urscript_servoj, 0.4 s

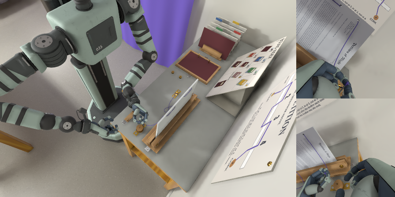R joints 83 95 54 131 -5 -2 -31, 370 -207 891, 8 93 -36, 94 -19 -27, 10, tips 15 23 90, 14 56 92, 6 37 62, -9 33 56. L joints 30 7 81 86 -68 24 -65, 447 -133 847, 50 -87 0, -87 -50 3, 0, tips 14 -34 90, 17 -40 91, 6 -38 53, -8 -36 47. Torso joints 719. Base. Camera 678 -334 1620, -33 38 -86, 75 66 0
servoj([1.4434, 1.6509, 0.9359, 2.2854, -0.0802, -0.0375, -0.5486]) # right
rq_move(222) # right
set_thumb([0.015, 0.023, 0.090]) # right
set_index([0.014, 0.056, 0.092]) # right
set_middle([0.006, 0.037, 0.062]) # right
set_ring([-0.009, 0.033, 0.056]) # right
servoj([0.5214, 0.1148, 1.4065, 1.4980, -1.1914, 0.4156, -1.1338]) # left
rq_move(255) # left
set_thumb([0.014, -0.034, 0.090]) # left
set_index([0.017, -0.040, 0.091]) # left
set_middle([0.006, -0.038, 0.053]) # left
set_ring([-0.008, -0.036, 0.047]) # left
set_torso([0.719])
set_base([0.000, 0.000, 0.0000])

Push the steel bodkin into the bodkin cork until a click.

set_thumb([0.015, 0.023, 0.091]) # right
set_ring([-0.009, 0.033, 0.055]) # right
servoj([0.5210, 0.1146, 1.4062, 1.4962, -1.1913, 0.4141, -1.1323]) # left
rq_move(214) # left
set_thumb([0.014, -0.022, 0.091]) # left
set_index([0.014, -0.058, 0.091]) # left
set_middle([0.006, -0.037, 0.062]) # left
set_ring([-0.008, -0.033, 0.056]) # left
